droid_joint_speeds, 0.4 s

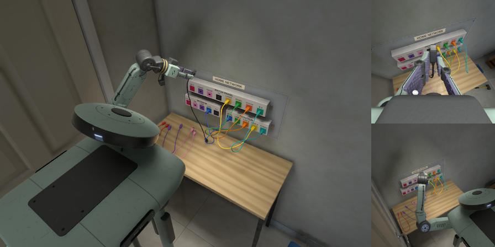R joints -80 104 33 98 -108 -87 -12, 667 135 533, 76 -32 -57, -39 -92 -1, 15. Torso joints 588. Base. Camera -167 -499 1123, 59 48 -65, 59 -81 -6

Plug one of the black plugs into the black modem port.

[0.10, 0.23, -0.21, -0.40, 0.04, 0.15, 0.06, 1.00, 0.001, 0.000, 0.000, 0.000]
